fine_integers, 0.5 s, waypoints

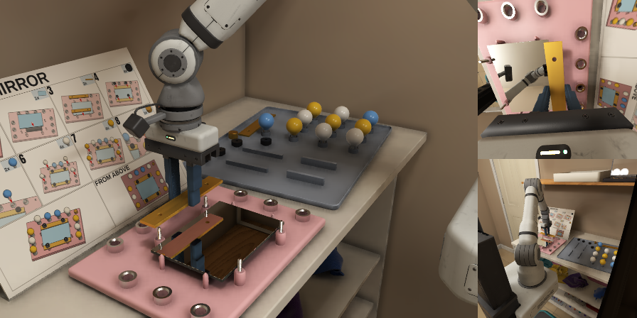R 543 305 87, 0 0 -100, 100 4 0, 29. Base. Camera 59 841 475, 52 -74 -41, -82 -58 0
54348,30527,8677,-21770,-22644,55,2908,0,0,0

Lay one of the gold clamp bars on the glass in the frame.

54304,31183,7604,-21757,-22623,34,0,-2,5,-5
